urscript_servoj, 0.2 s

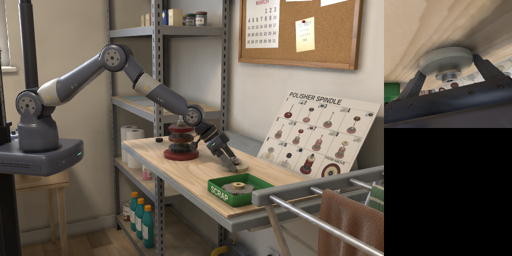R joints -3 67 54 1 19 -1, 801 45 870, 65 4 -76, -6 100 0, 99. Torso joints 511. Base. Camera 950 -1282 1277, -22 95 -21, 97 22 0
servoj([-0.0597, 1.1632, 0.9427, 0.0097, 0.3259, -0.0106])
rq_move(25)
set_torso([0.511])
set_base([0.000, 0.000, 0.0000])

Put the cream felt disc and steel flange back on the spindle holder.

rq_move(49)
set_base([0.000, 0.000, 0.0001])
